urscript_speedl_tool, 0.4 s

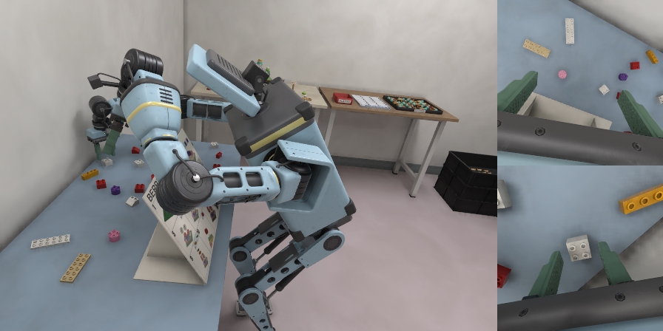R -534 633 1168, 0 100 0, -62 -1 -78, 49. L -322 357 755, -43 90 -1, -17 -7 98, 110. Base. Camera 681, 5 47 88, 100 -9 0

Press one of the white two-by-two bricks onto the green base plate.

speedl(in_tool([-0.006, -0.001, 0.017, 0.00, 0.00, 0.00]), a=5) # right
rq_move(141) # right
speedl(in_tool([0.000, 0.000, 0.000, 0.00, 0.00, 0.00]), a=5) # left
rq_move(0) # left
set_base([0.000, 0.000, 0.000])
